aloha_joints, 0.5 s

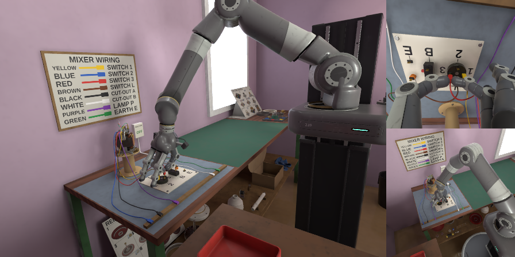R joints 67 47 9 101 -25 28 -59, 354 -514 46, 7 -14 -99, 99 12 5, 3, tips 0 -14 158, 30 96 175, 0 12 160, -30 96 175. Torso joints 791. Base. Camera 865 135 424, -71 -66 -25, -67 74 -7
[1.176, 0.826, 0.165, 1.769, -0.442, 0.485, -1.032, 0.02, 0.000, -0.014, 0.158, 0.030, 0.096, 0.175, 0.000, 0.012, 0.160, -0.030, 0.096, 0.175, 0.791, 0.000, 0.000, 0.000]

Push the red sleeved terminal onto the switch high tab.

[1.167, 0.861, 0.155, 1.755, -0.442, 0.462, -1.019, 0.00, 0.000, 0.001, 0.148, 0.030, 0.096, 0.176, 0.000, -0.012, 0.144, -0.030, 0.096, 0.176, 0.790, 0.000, 0.000, 0.000]
